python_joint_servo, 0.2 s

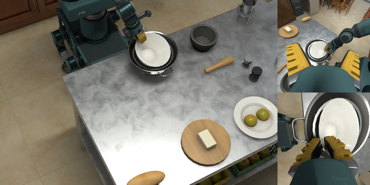R joints -39 40 -21 114 22 19 80, 513 42 153, 21 30 -93, 95 16 27, 3. L joints -1 0 -9 116 50 48 80, 501 173 410, 47 -73 -50, -84 -55 1, 87. Torso joints 94. Camera 1580 -590 1695, -45 27 -85, 46 89 4
right.servo_j([-0.687, 0.694, -0.374, 1.990, 0.378, 0.326, 1.401])
right.gripper.move(0.003)
left.servo_j([-0.010, -0.007, -0.157, 2.030, 0.873, 0.844, 1.397])
left.gripper.move(0.087)
torso.move(0.094)

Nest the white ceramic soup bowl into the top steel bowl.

right.servo_j([-0.689, 0.700, -0.378, 1.987, 0.379, 0.329, 1.406])
right.gripper.move(0.013)
